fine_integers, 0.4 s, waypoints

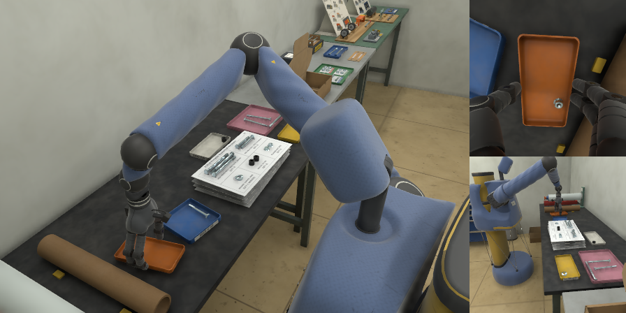R 620 104 41, 0 0 -100, -36 93 0, 94, tips 0 -62 177, 15 55 178, -15 55 178. Base. Camera -96 529 881, 55 -63 -55, -76 -65 -2
61975,10438,4080,-5796,30836,4,9443,0,-6160,17694,1517,5518,17779,-1517,5549,17812,0,0,0

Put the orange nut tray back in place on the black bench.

61913,10722,2860,-5777,30810,47,7970,0,-4769,17695,1517,4450,17726,-1517,4519,17800,6,3,1
